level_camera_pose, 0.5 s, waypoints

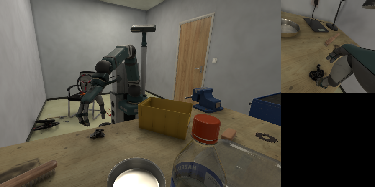R -177 248 496, 19 97 -16, -53 -3 -84, 66, tips 14 6 124, 21 87 125, 4 88 125. Camera 326, 1 26 96, 100 -3 0
R456562374519597484447497416066t500500500i500500500m500500500

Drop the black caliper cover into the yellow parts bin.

R457574372518598488450498413067
